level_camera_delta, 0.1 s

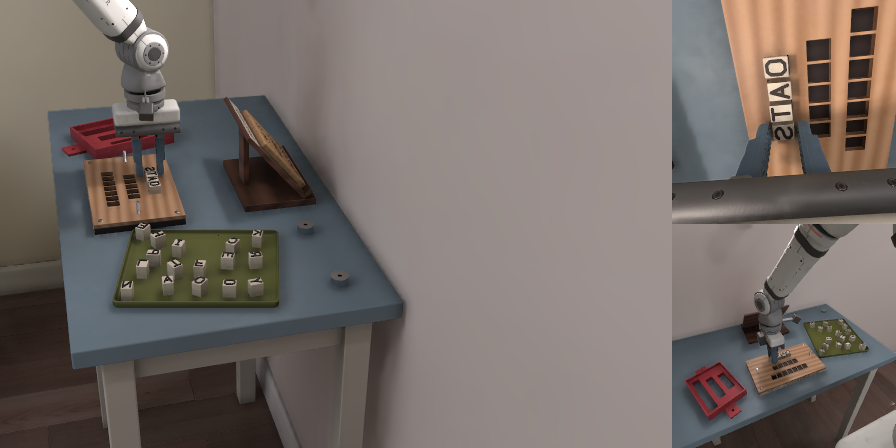R -305 700 1409, 0 100 0, -95 0 -30, 26. Base. Camera 1596, 2 49 87, 100 -5 0

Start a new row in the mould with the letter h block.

R500489499500500500500
